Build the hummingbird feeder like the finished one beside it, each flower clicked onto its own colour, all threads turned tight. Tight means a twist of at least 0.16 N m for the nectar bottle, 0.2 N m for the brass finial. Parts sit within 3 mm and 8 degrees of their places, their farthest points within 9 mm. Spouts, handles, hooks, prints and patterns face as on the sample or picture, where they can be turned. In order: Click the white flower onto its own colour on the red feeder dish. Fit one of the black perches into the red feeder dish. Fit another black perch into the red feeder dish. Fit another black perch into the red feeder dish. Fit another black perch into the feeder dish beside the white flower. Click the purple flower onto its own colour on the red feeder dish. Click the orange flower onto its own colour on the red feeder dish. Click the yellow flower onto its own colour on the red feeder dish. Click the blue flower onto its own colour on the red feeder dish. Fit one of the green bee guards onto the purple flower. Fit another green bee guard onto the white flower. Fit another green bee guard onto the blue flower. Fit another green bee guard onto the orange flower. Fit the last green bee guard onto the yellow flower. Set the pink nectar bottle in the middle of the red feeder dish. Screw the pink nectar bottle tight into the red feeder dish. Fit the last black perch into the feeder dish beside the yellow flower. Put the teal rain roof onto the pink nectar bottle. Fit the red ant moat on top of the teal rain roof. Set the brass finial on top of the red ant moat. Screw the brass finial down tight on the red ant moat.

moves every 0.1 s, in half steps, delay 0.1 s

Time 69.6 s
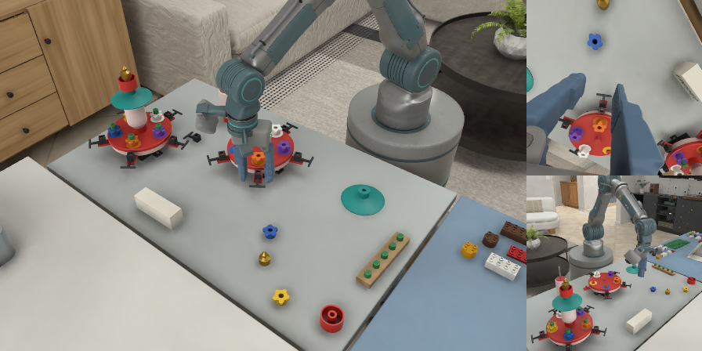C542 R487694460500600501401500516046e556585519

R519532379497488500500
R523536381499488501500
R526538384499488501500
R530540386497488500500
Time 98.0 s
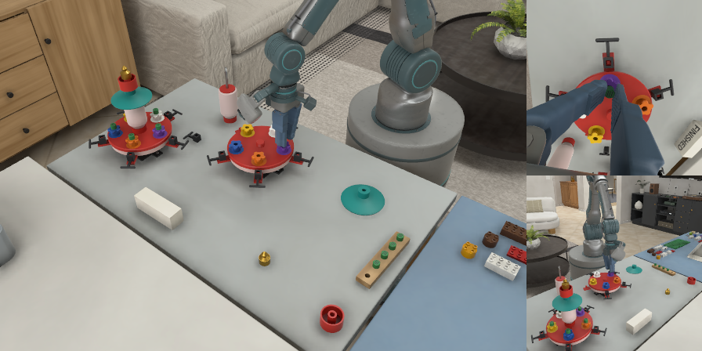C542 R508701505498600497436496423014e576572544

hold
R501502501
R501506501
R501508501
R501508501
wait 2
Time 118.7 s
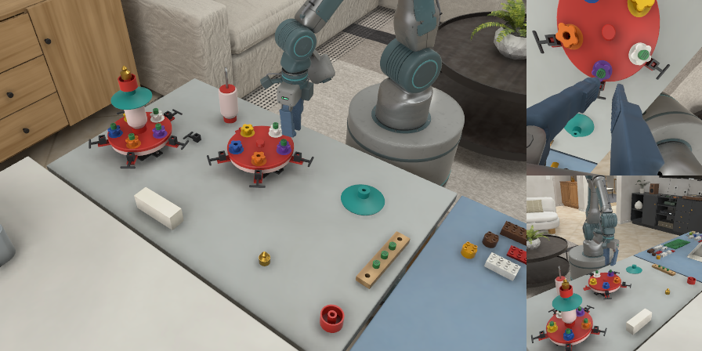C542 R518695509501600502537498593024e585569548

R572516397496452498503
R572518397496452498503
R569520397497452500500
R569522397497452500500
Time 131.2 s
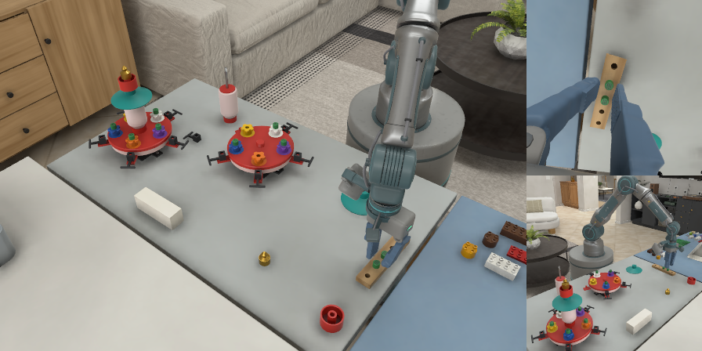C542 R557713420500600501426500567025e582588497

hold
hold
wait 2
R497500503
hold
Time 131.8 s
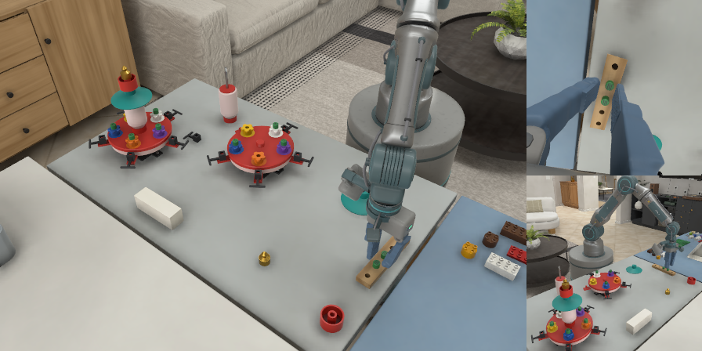C542 R557713420500600500425500567025e582588497

hold
hold
R501508504500502500500
R503518503
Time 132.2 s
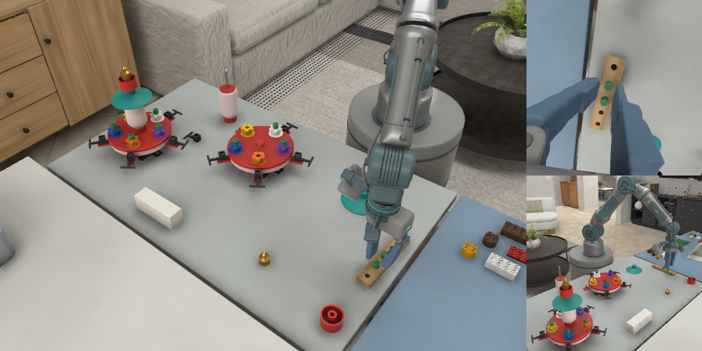C542 R557713420500600500425500567025e582588497

R503522503
R501520501
R501516501
R503516500
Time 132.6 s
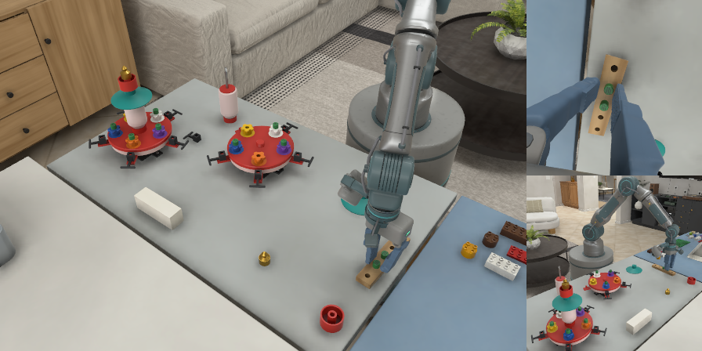C542 R557717420500600500426500567025e581590495

R503512500
R501506501500500500475
hold
R501500504
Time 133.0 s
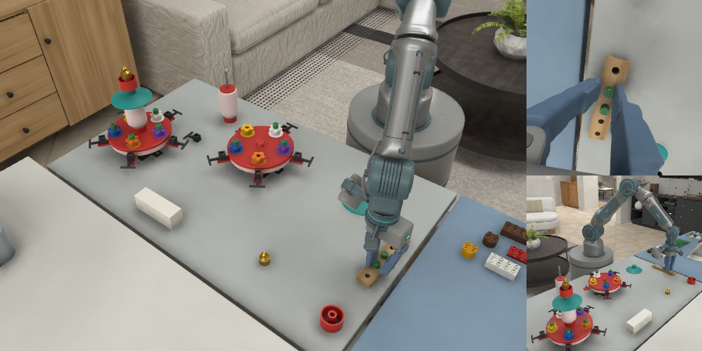C542 R557719420500600500426500567015e581591494

hold
R501498501
R501482501
R498464507500502500500
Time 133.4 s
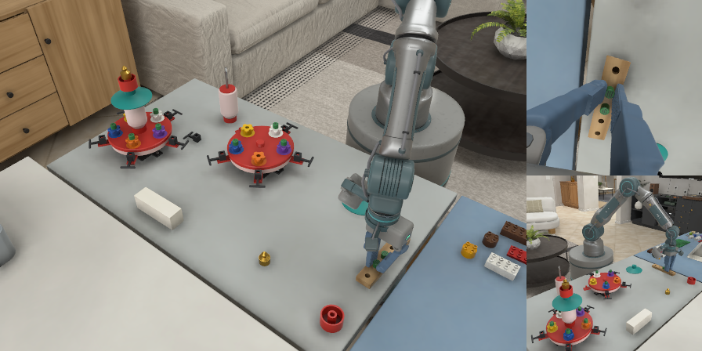C542 R557719420500600500426500567014e581591494

R486448523500510500500
R470442542500522500500
R449448566501536499500
R434458585501546499500
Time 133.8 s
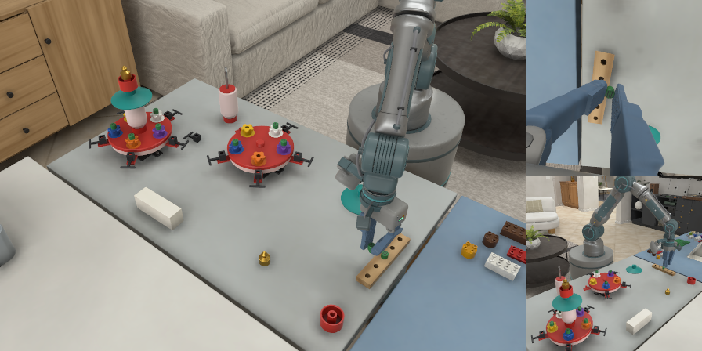C542 R553708425500600500434500575014e581586501

R426466595501550499500
R426470597503552500500
R424476599504554502500
R422480599504554502500
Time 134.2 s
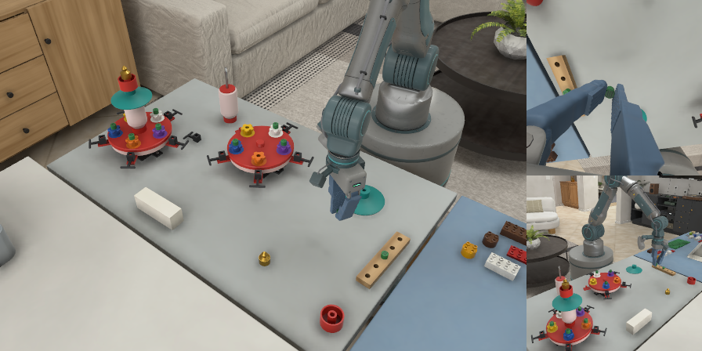C542 R537701445501600500466500594014e578579515

R423484600503554500500
R423486600503554500500
R423488600504554502500
R423490600504554502500
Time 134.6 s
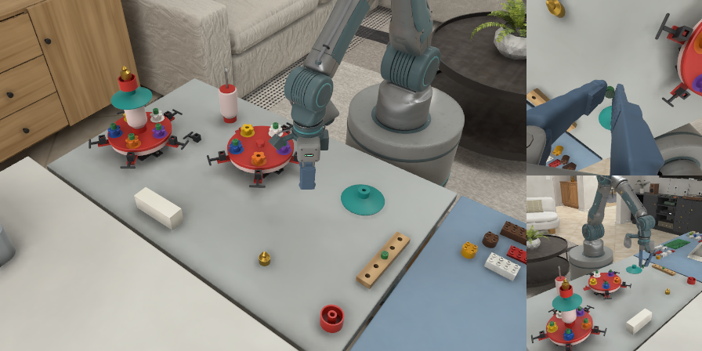C542 R520697465502600501506499600014e574576526

R423494600504554502500
R423496600504554502500
R425502596504552502500
R431508588504548502500
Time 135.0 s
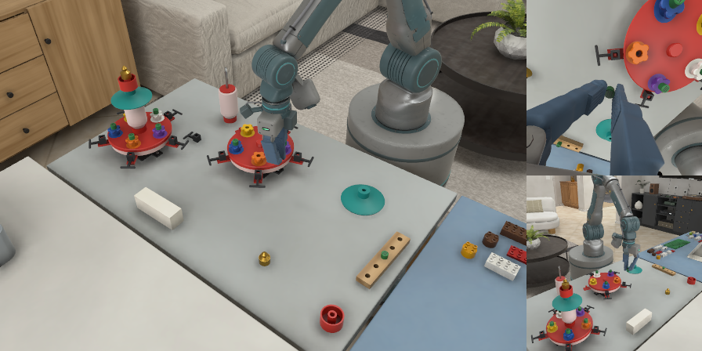C542 R503696485503600502544497590014e570575533

R451516565503534500500
R472520538501520501500
R489514515
R500504506501502501500
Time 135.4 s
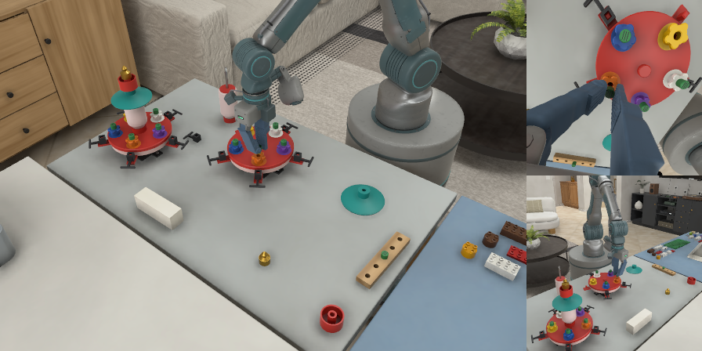C542 R494699497503600503563496578014e564577536

hold
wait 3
R503502500
hold
R503500500
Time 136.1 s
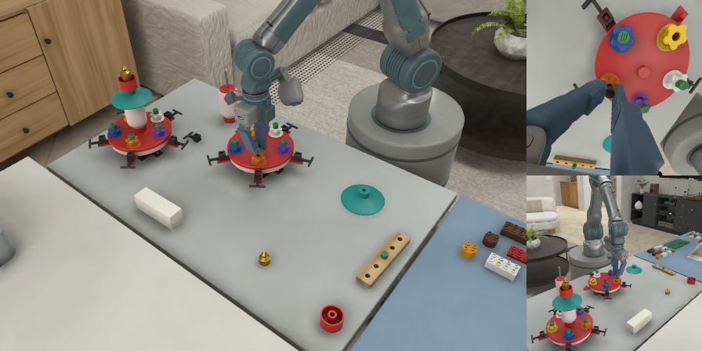C542 R494699497503600503563496577014e563577536

hold
R504500502
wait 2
R501506501
R501510501
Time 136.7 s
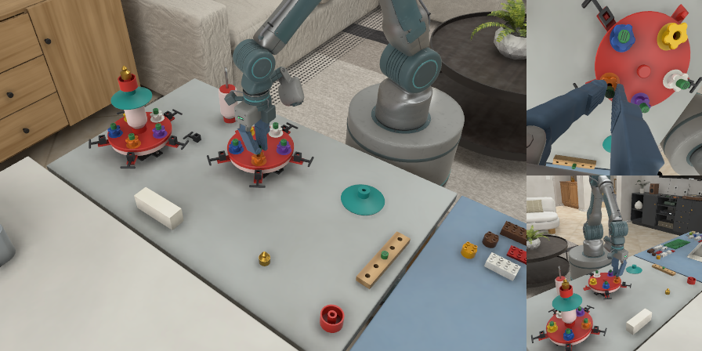C542 R494699497503600503563496577014e563577536

R501512501
R504510502
R504510502
R504512502
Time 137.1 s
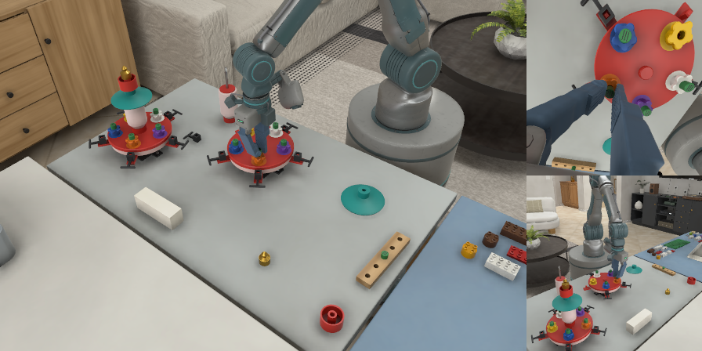C542 R494701497503600503563496577014e562577535

R504514502
R504514502
R504514502
R504516502
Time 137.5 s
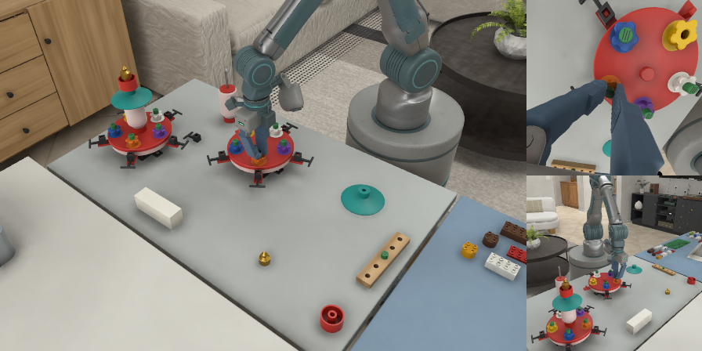C542 R494703497502600503563496577014e561578535

R504520502
R504524502
R504528502
R503502500
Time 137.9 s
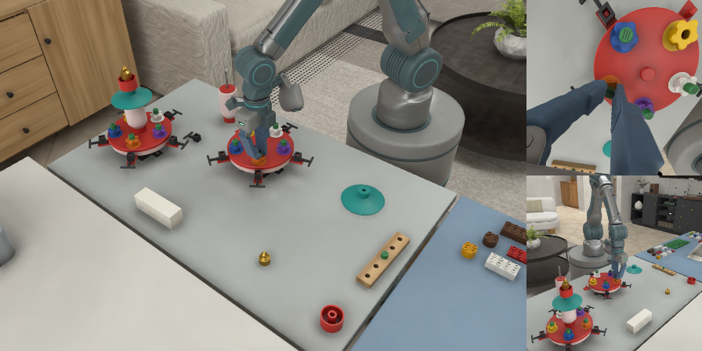C542 R494703497502600503563497577014e561578535

hold
R504502502500500500500
hold
hold
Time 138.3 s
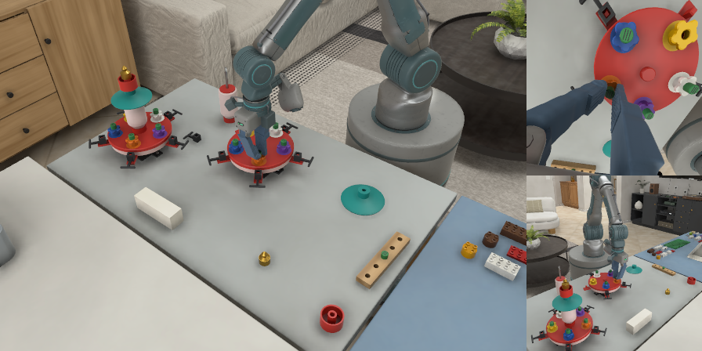C542 R494703497502600503563496577014e561578535

hold
R504502502500500500511
hold
hold
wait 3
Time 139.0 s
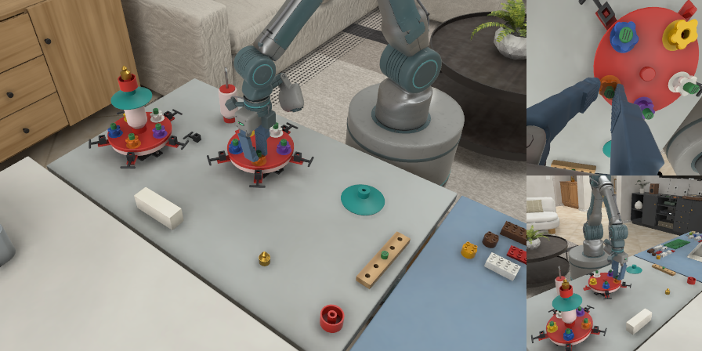C542 R494703497502600503563496577025e562578535

R504494502
R505478503
R514464495500498500500
R530460476500492500500
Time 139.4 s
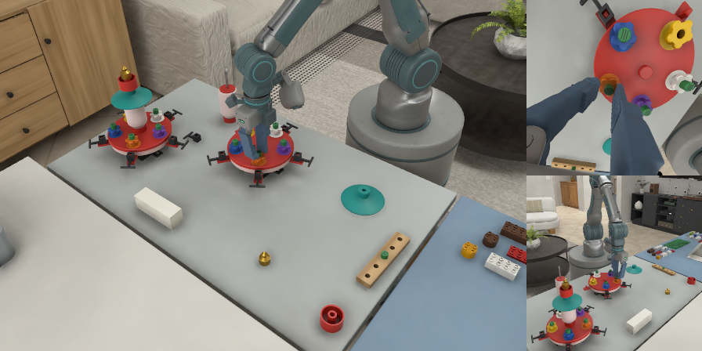C542 R494700497502600503563496577025e563577536

R553470451500486500500
R575488428499482499500
R586502416497478500500
R588510412497476500500
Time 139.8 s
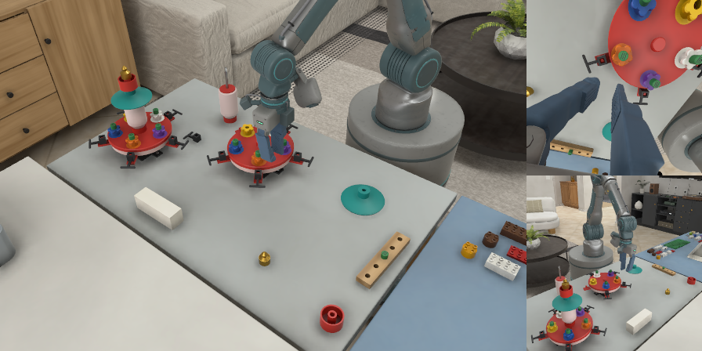C542 R507695485502600503555496584025e570574535

R589516413497476500500
R588520412497478500500
R589522413497478500500
R589524413496478498500
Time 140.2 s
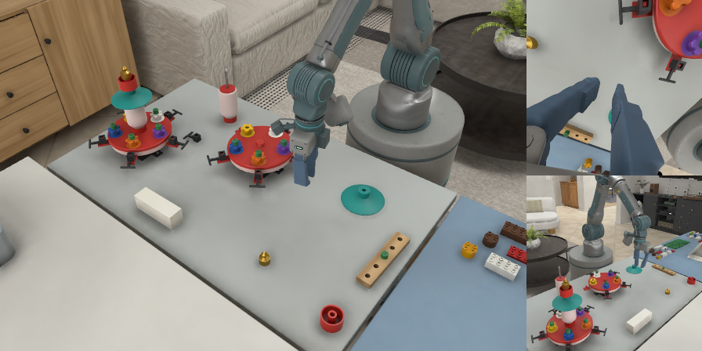C542 R525698467501600503539497592025e576574529

R589526413496476498500
R586528413497476500500
R586530413497478500500
R586532413496478498500
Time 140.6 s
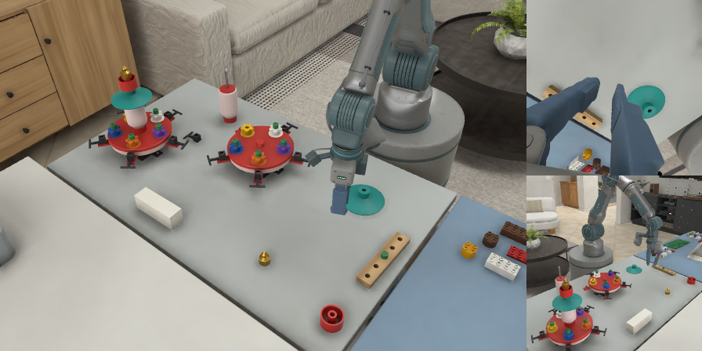C542 R543704449500600502523498597025e580577519

R584534417496478498500
R580534421497478500500
R565532437497484500500
R542526460499490499500
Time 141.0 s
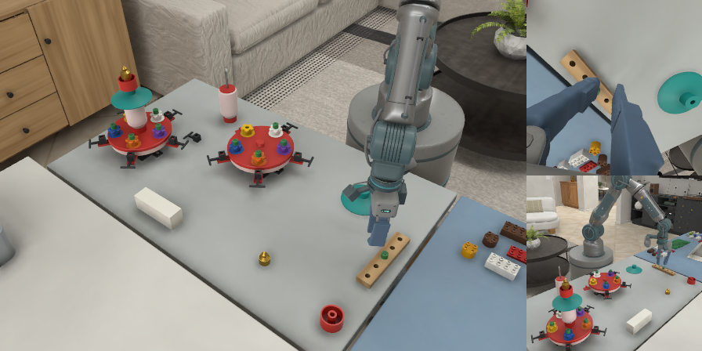C542 R561710432499600501507499600025e584582507

R521518481499494499500
hold
hold
hold
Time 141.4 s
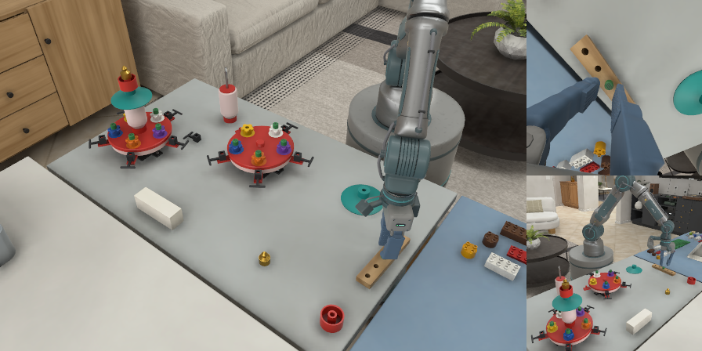C542 R565713428500600501504499600025e586585502

hold
hold
R498502504
hold
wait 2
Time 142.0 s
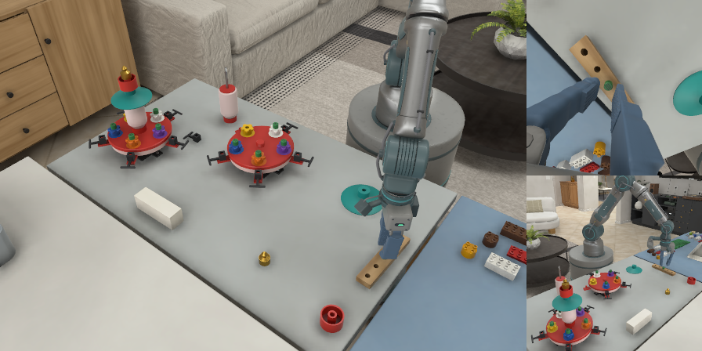C542 R565713428500600501504499600025e586585502

R500506503
R499514501
R500520500
R501520501
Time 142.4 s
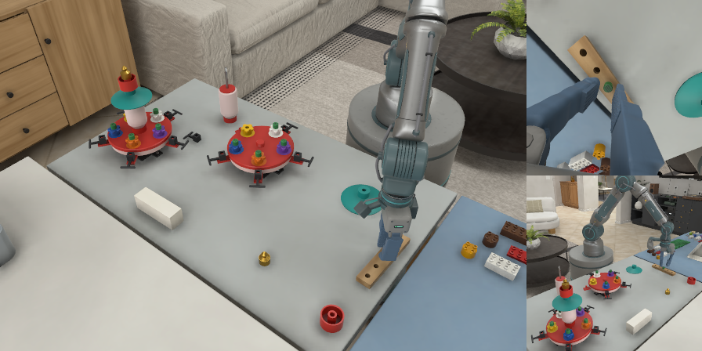C542 R564715428500600501504499600025e585585501

R501518501
R500516500
R500512500
R500506500497500500475
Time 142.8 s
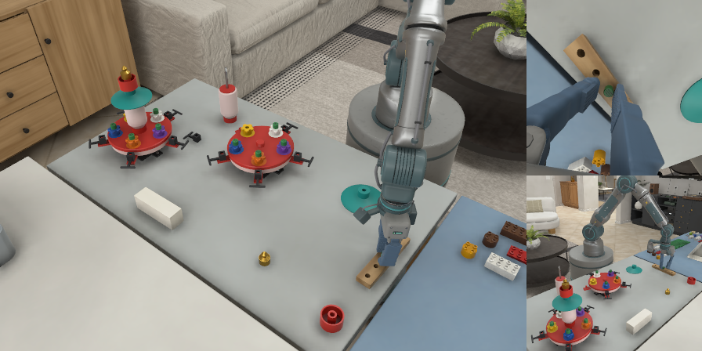C542 R564719427500600501504499600025e585587498

R501502501
hold
hold
R501498501
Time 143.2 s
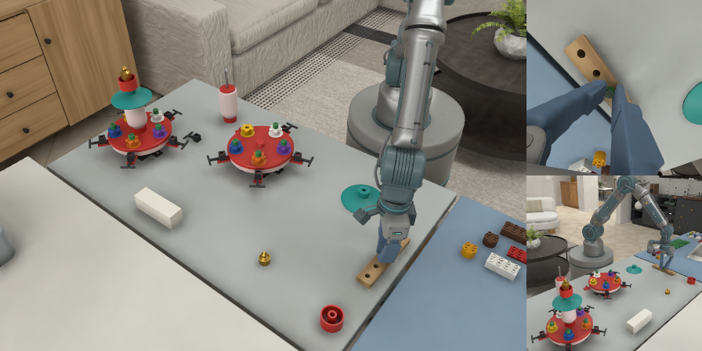C542 R564719427500600500504500600014e585587498

R500484503
R497466508500502500500
R481446530500512500500
R463436552500522500500
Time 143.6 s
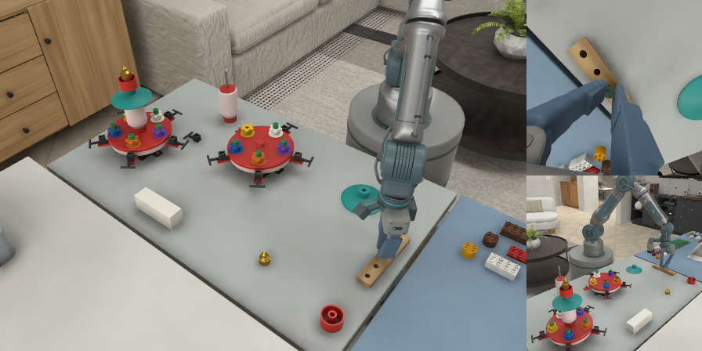C542 R564715428500600500505500600014e585586500

R446440575501530499500
R435454590501536499500
R430468596501540499500
R429474598501542499500
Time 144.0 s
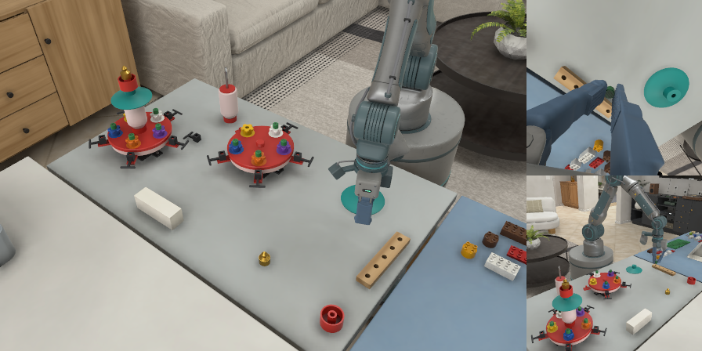C542 R551703444501600499528500596014e583578515

R427478599503542500500
R426482600503542500500
R426486600503542500500
R426488600503542500500
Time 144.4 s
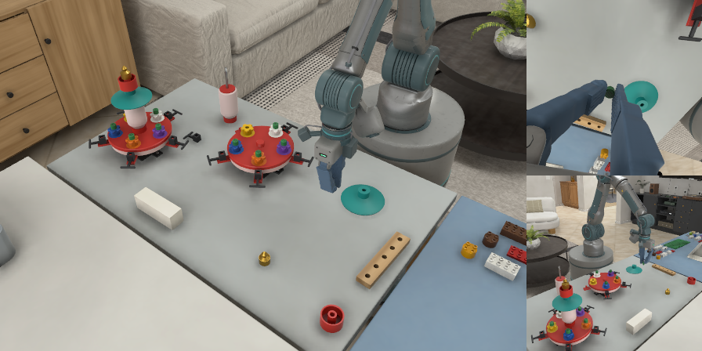C542 R535698464502600499556500583014e581573528

R426490600503542500500
R424490602503542500500
R424492602503542500500
R427496602503542500500
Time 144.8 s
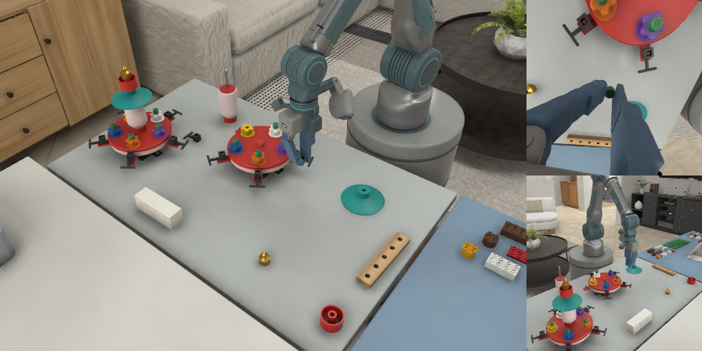C542 R519696484503600499579498561014e579572537

R427498602503544500500
R424500602503544500500
R424502602504542499500
R424506602504542499500
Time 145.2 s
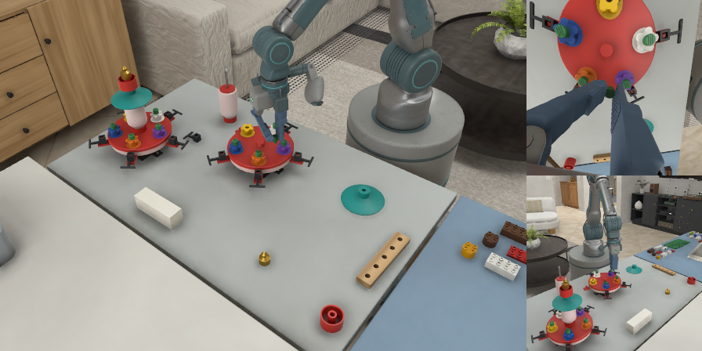C542 R503695505504600499594497533014e574572543

R429510598506540500500
R435514590504536502500
R453520565503526500500
R473522539501516501500
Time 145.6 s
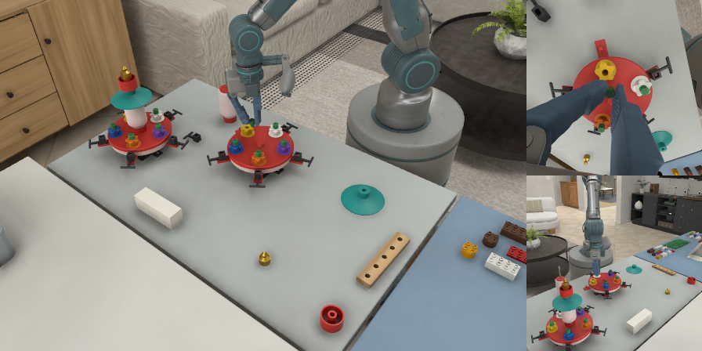C542 R488697523505600499600495506014e565575546

R489516518
R498506507501502501500
hold
hold
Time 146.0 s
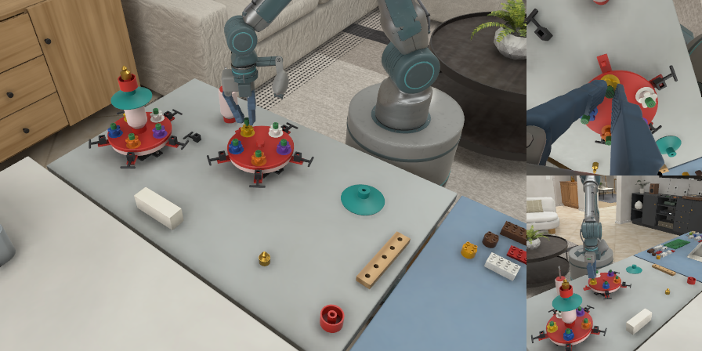C542 R486699527504600500600496501014e561576547

hold
R503500500
R504500499
hold
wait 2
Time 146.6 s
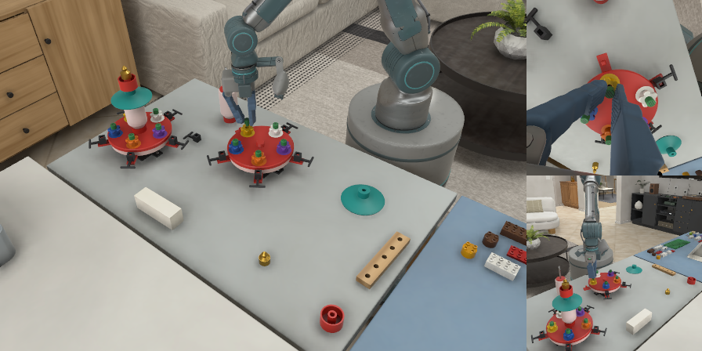C542 R486699526504600500600496501014e561576547

R503502500
R504502499
R504504499
R504508499
R503512500
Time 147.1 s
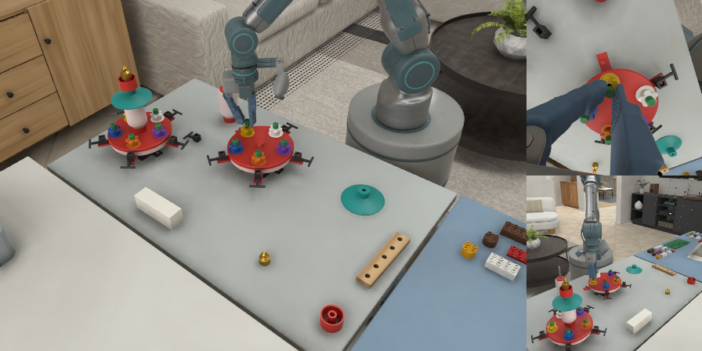C542 R486700526504600500600496501014e561576547

R501512501
R503514500
R503516500
R504520499
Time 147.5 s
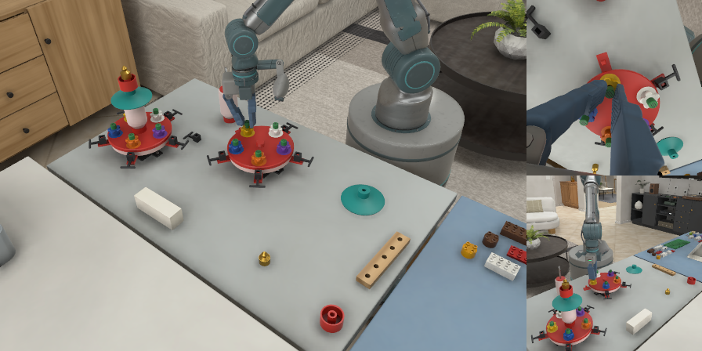C542 R486701526504600500600496501014e560576547

R504524499
R503502500500500500500
hold
hold
hold
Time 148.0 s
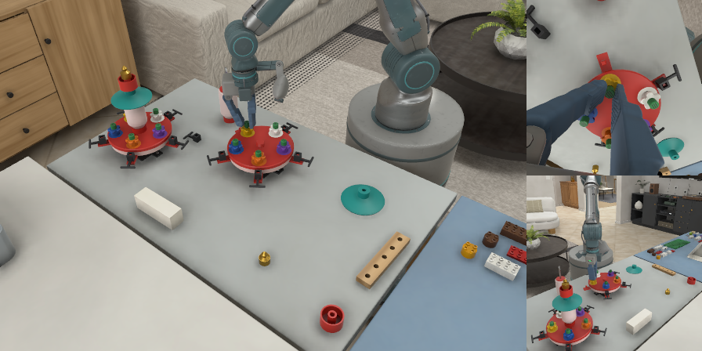C542 R486702526504600501600496501014e560577547

hold
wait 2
R506500500
R506506500
R506510500
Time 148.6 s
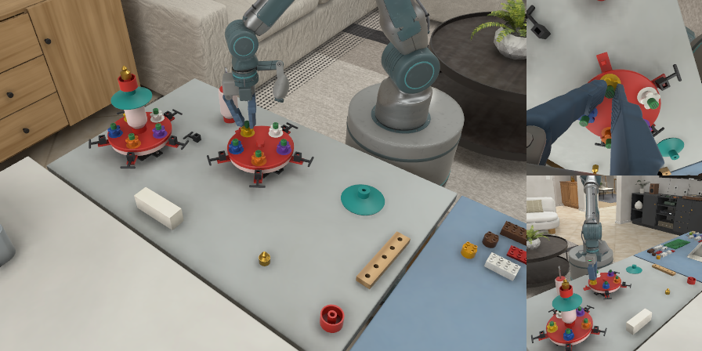C542 R486702526503600500600497501014e560576547

R506514500
R503518500
R503518500
R503518500499500499500
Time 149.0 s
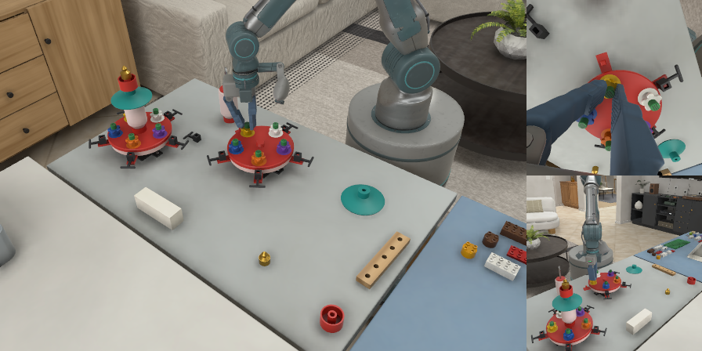C542 R486703526503600500600497501014e559577546

R504524499
R504528499
R506532500
R503502500500500500500
